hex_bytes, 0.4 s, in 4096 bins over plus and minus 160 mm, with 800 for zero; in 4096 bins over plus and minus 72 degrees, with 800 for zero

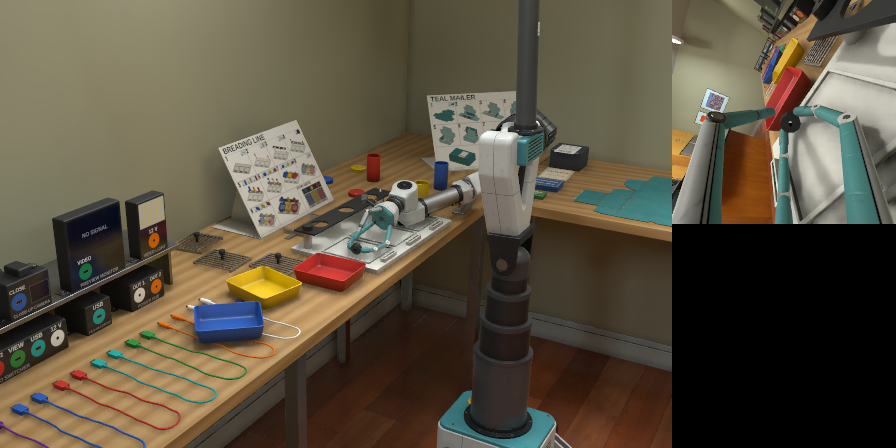R 62 890 2183, -52 22 -82, 12 97 19, 33, tips 0 -22 199, 20 12 199, -20 11 200. Base. Camera 1794, 0 35 93, 100 0 0

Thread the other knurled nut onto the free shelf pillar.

7F682C80D800800800E5C8008008007F27F2805800800800800800800
